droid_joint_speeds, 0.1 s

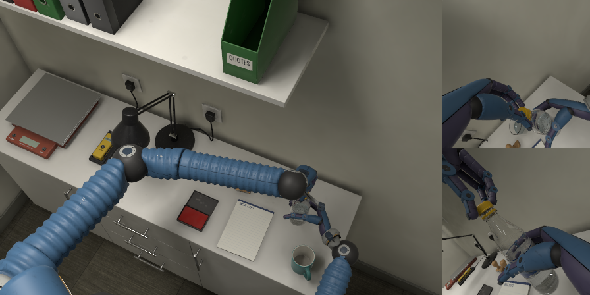R joints 17 23 -4 84 102 -60 10, 741 -243 160, -11 99 -12, 99 11 1, 40, tips 14 10 146, 22 66 141, 6 64 142, -11 73 138. L joints 80 0 -85 80 43 -84 78, 755 -274 288, 0 0 -100, -100 4 0, 28, tips 16 -20 145, 23 -62 142, 6 -63 142, -10 -58 137. Torso joints 466. Camera 15 -432 1741, 46 28 -84, 45 -89 -5

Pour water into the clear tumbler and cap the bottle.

[0.25, 0.03, -0.10, -0.36, 0.26, -0.58, -0.27, 0.78, 0.000, 0.000, 0.000, 0.000, 0.000, 0.000, 0.000, 0.000, 0.000, 0.000, 0.000, 0.000, -0.06, 0.23, 0.11, 0.04, 0.65, 0.99, -1.88, 0.89, 0.003, -0.020, -0.001, -0.001, 0.010, 0.000, 0.000, 0.000, 0.000, 0.000, 0.000, 0.000, -0.001]
